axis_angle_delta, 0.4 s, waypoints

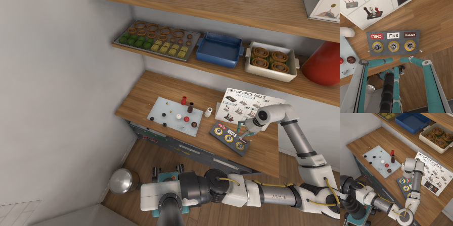R 292 -506 215, 0 -1 -100, -98 -19 0, 24, tips 0 -18 199, 16 10 199, -16 9 200. Base. Camera 65 -18 1010, 48 -4 -87, -10 -100 -1

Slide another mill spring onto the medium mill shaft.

position: 7.1 14.2 -5.9; rotation: 0.06 0.02 1.00 9.4; gripper: 2.4; thumb: 0.0 0.0 0.0; index: 0.0 0.0 0.0; middle: 0.0 0.1 0.0
base: 0.0 0.0 0.0
